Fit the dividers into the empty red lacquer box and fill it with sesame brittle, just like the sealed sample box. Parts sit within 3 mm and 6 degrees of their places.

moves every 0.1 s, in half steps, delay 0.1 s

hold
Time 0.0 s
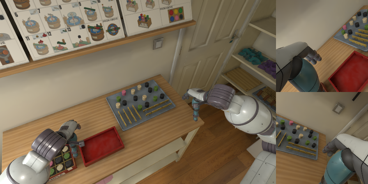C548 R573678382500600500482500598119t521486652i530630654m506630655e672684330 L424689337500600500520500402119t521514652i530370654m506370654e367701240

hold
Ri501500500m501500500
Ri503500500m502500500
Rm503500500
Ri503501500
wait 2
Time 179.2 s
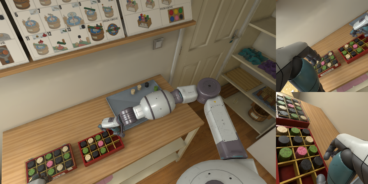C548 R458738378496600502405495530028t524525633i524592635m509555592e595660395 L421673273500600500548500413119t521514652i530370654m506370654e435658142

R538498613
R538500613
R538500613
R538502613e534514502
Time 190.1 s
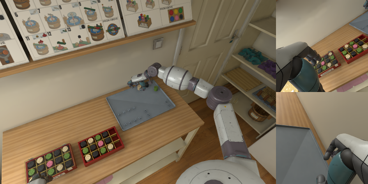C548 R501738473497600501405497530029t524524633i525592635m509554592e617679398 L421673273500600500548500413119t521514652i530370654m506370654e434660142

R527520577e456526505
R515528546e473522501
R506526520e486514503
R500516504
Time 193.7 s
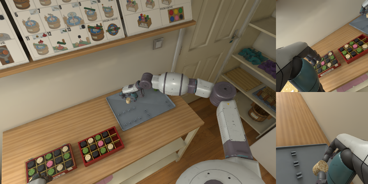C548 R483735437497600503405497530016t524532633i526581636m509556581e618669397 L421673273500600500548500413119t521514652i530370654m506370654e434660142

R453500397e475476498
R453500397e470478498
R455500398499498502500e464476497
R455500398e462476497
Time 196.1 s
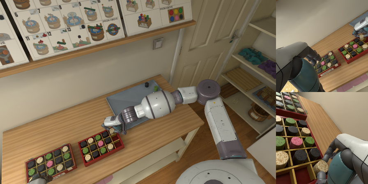C548 R459747382496600502405496530016t524532633i526581636m509556581e595664396 L421673273500600500548500413119t521514652i530370654m506370654e434660142

hold
hold
hold
Ri500496499
Rt500501500i500499500
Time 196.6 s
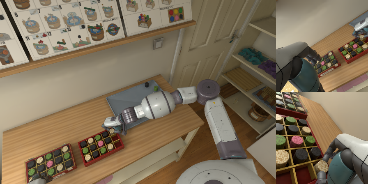C548 R459747382496600502405496530016t524533633i526582636m509556581e595664396 L421673273500600500548500413119t521514652i530370654m506370654e434660142

Rt500499500i500501500
hold
Rt500498500i500500499
R500500500t500498500i500500499
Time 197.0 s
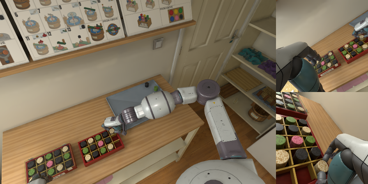C548 R459747382496600502405496530017t524532633i525583636m509556581e595664396 L421673273500600500548500413119t521514652i530370654m506370654e434660142

R500494500t500496501i500503500
R500486500t500491502i499508499m500499503
R502476501t500492501i499509500m500499507
R505468504t500496500i499506500m500499509
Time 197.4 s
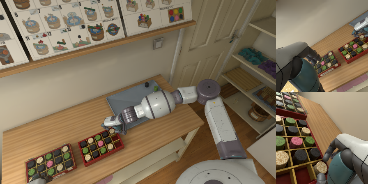C548 R459746382496600502405496530026t524526634i525588635m509555583e595664396 L421673273500600500548500413119t521514652i530370654m506370654e434660142

R521464527t500501499i500502500m500500507
R540466553m500500505e553480499
R558478573e565490500
R566490583e574504502
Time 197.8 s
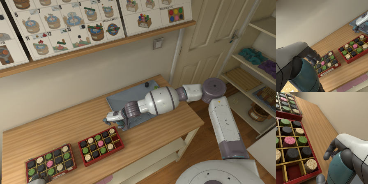C548 R464739389496600503405495530028t524525633i525592635m509554591e601661396 L421673273500600500548500413119t521514652i530370654m506370654e434660142

R570500590m500500501e574514502
R569500591e572514499
R568500589e567512497
R569500587e563512495
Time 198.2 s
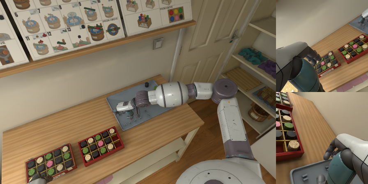C548 R479738407496600502405496529028t524525633i525592635m509554593e616662396 L421673273500600500548500413119t521514652i530370654m506370654e435660142

R569498587
R568500589
R568500589e548522495
R570502590e544516493
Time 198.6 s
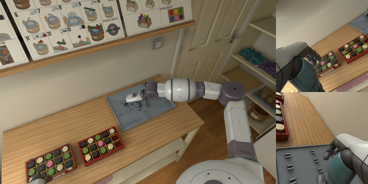C548 R493738425496600502405496529028t524525633i525592635m509554593e629666395 L421673273500600500548500413119t521514652i530370654m506370654e434660142

R569500587
R569500587
R568498589e531522494
R570500590e527516494
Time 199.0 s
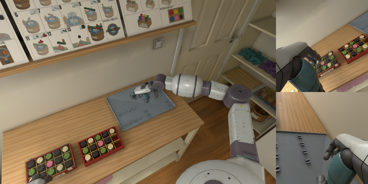C548 R507738442496600502404496529028t524525633i525592635m509554593e638671393 L421673273500600500548500413119t521514652i530370654m506370654e434660142

R568500589
R569502587
R569502587501502498500e512520499
R570500590e504512500
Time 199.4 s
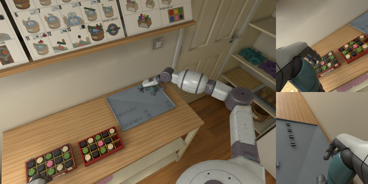C548 R522738460496600501404496529028t524525633i525592635m509554593e643675393 L421673273500600500548500413119t521514652i530370654m506370654e434660142

R568498589e497512503
R567500586e491514505
R558512573
R545524557
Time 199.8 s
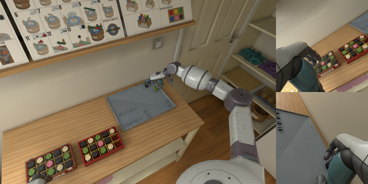C548 R536738478497600501405496530028t524525633i525592635m509554593e643678393 L421673273500600500548500413119t521514652i530370654m506370654e434660142

R527528534
R511526514
R501514503
hold
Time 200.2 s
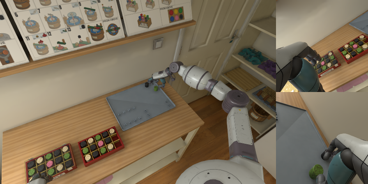C548 R541743484497600501405496530028t524525633i525592635m509554593e641683394 L421673273500600500548500413119t521514652i530370654m506370654e434660142

hold
hold
R501514498t500502500i500498500
R501526498t500505500i500495500
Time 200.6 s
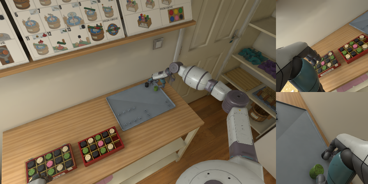C548 R541744484497600502405497530028t524525633i525592635m509554593e641683394 L421673273500600500548500413119t521514652i530370654m506370654e434660142

R503530499t500505500
R502522501t500504500i501495500
R500514500i501495500e497498501
Rt500502500i501495500
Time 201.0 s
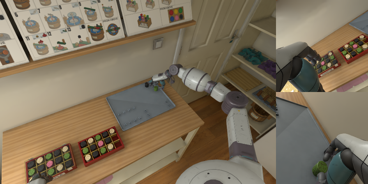C548 R541749483497600502405497530020t524530633i525586635m509554593e641685394 L421673273500600500548500413119t521514652i530370654m506370654e434660142

Rt500502500i501495500
Rt500503500i500495500
Rt500500499i500499499
Rt500501499i500498499m500500497
Rm500499496
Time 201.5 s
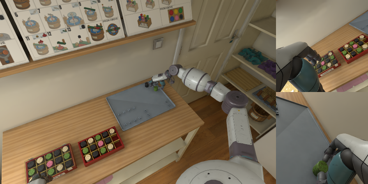C548 R541749483497600502405497530017t524531633i526582635m509554593e641684394 L421673273500600500548500413119t521514652i530370654m506370654e434660142

Rt500504499i500496499
Rm500500496
R500498500m500500496
R500484500m500500496
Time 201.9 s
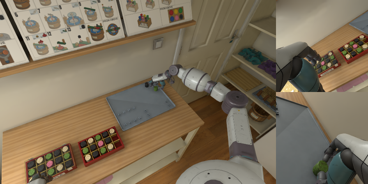C548 R541749483497600502405497530015t524532633i526582635m509554588e641684394 L421673273500600500548500413119t521514652i530370654m506370654e434660142

R499466497i501496499m500500496
R492438488
R483422473m500501497
R463438445e517462492
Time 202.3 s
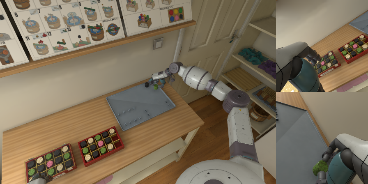C548 R540741482497600502405496530015t524533633i526582635m509554583e642682393 L421673273500600500548500413119t521514652i530370654m506370654e434660142

R445474417e519468491
R432498401e514474493
R432500401e509482495
R434498401e503480497
